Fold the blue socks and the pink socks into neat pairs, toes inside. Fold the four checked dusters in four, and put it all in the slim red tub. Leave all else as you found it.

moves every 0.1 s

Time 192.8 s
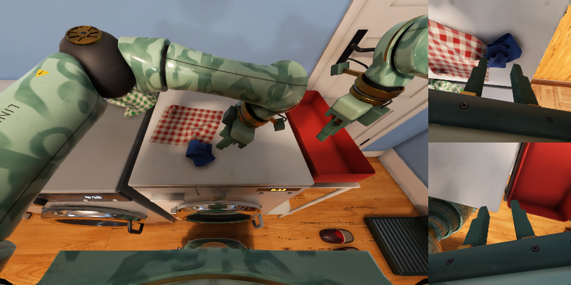C554 R575578313500600500587500548032e629529264 L503585315454588514476504403035e456526306 E500554

hold
hold
L495497499500496497500
L490494499500493494500
L485491498500489491500
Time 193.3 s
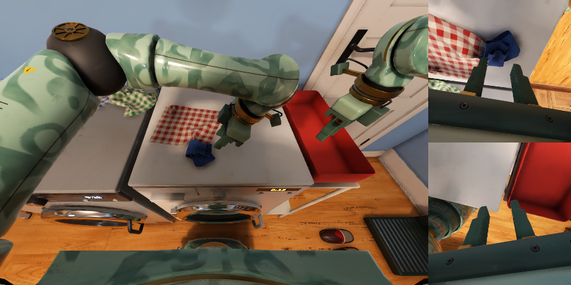C554 R575578313500600500587500548032e629529264 L500584315459590511483505402035e452526307 E500554

L483490498500487489500
L481489498500486488500
L480489498500486488500
L481489498499485488500
L481489497499485488500e460503497
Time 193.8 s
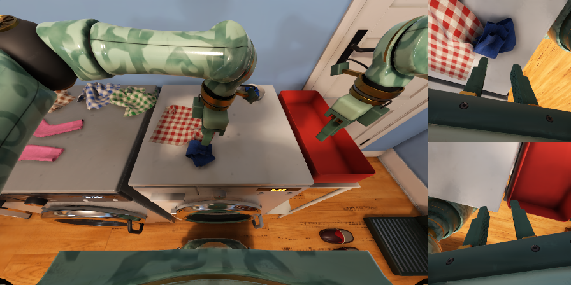C554 R575578313500600500587500548032e629529264 L490579314478598503511505401035e432524308 E500554

L481489497500485488500e460505495
L481489498500486488500e460505493
L481489498499486489500e462505491
R499499499 L480489498499486489500
R492496498 L476491498500484493500
